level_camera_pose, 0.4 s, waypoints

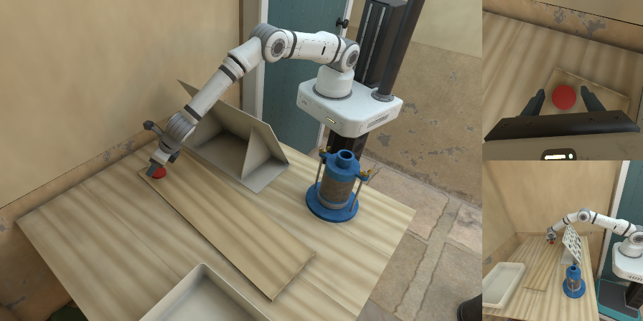R -298 728 773, -53 84 15, 28 0 96, 72. Base. Camera 778, 0 67 74, 100 0 0
R425682443447584515528500596072 B500500500

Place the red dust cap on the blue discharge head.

R425687443447584515528501596072
